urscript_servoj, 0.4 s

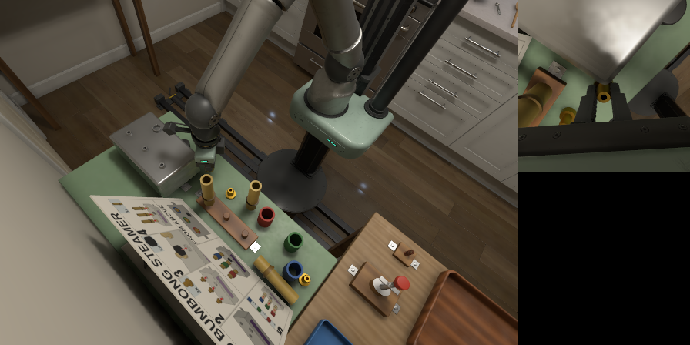R joints 21 31 14 108 -10 42 -134, 522 -86 54, 0 0 -100, -74 -67 0, 18. Torso joints 509. Camera 759 230 713, -42 -26 -87, -68 73 11
servoj([0.3649, 0.5323, 0.2369, 1.8911, -0.1803, 0.7417, -2.3374])
rq_move(214)
set_torso([0.509])

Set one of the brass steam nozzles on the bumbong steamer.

servoj([0.3987, 0.4028, 0.2760, 1.8225, -0.1347, 0.9392, -2.3744])
rq_move(255)
